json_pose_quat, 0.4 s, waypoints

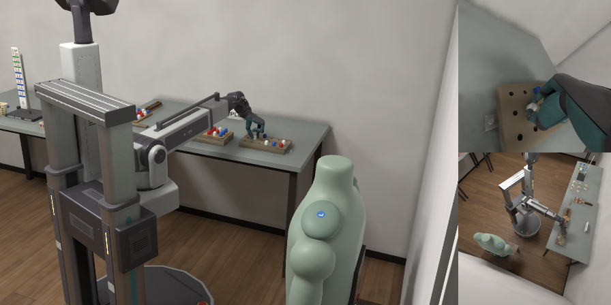R 735 32 825, 0 0 -100, 91 -42 0, 0, tips 16 36 121, 16 62 122, 6 34 83, -9 30 75, -17 31 66. Base. Camera -931 -1347 1673, 67 62 -40, 69 -73 2
{"arm": {"position": [0.735, 0.032, 0.825], "rotation": [0.002, 0.842, 0.539, 0.001], "gripper": 0.000, "thumb": [0.016, 0.036, 0.121], "index": [0.016, 0.062, 0.122], "middle": [0.006, 0.034, 0.083], "ring": [-0.009, 0.030, 0.075], "little": [-0.017, 0.031, 0.066]}, "base": [0.000, 0.000, 0.000]}

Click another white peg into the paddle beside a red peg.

{"arm": {"position": [0.733, 0.040, 0.863], "thumb": [0.016, 0.039, 0.120], "index": [0.017, 0.058, 0.122], "middle": [0.006, 0.032, 0.076], "ring": [-0.008, 0.029, 0.069], "little": [-0.016, 0.030, 0.060]}}
